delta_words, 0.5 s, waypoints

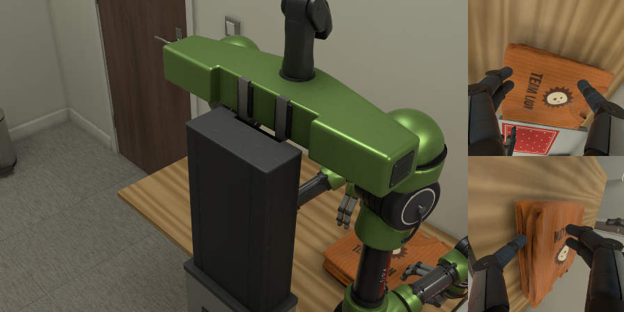R 497 1199 1070, -56 68 48, -53 -74 41, 60, tips 0 -39 146, 12 37 146, -12 38 146. L 363 1142 1313, -1 100 0, 63 0 78, 100, tips 0 59 146, 12 -58 147, -12 -58 146. Base. Camera 2109, 0 58 82, 100 0 0

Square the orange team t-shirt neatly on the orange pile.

R left 4 down 13 near 5 tipaway 2 cw 7 tipleft 4 open 1t500500499i500500500m500500500 L right 0 open 1t500501500i500500500m500500501 B500500500
